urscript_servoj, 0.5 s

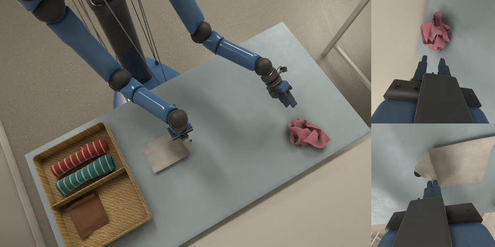R joints -22 36 71 0 -107 23, 597 -1 99, 0 1 -100, 0 -100 -1, 3. L joints 25 25 72 6 -43 -98, 711 498 105, 77 28 -57, -54 -19 -82, 31. Torso joints 674. Base. Camera 932 -107 1318, -29 12 -95, 49 87 -4
servoj([-0.3900, 0.6308, 1.2310, 0.0071, -1.8589, 0.3948]) # right
rq_move(247) # right
servoj([0.4442, 0.4441, 1.2639, 0.1100, -0.7518, -1.7083]) # left
rq_move(171) # left
set_torso([0.674])
set_base([0.000, 0.000, 0.0000])

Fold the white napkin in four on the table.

servoj([-0.2202, 0.5418, 1.3950, 0.1898, -1.8889, 0.2866]) # right
rq_move(255) # right
servoj([0.4439, 0.4442, 1.2636, 0.1091, -0.7517, -1.7075]) # left
set_base([0.000, 0.000, -0.0003])
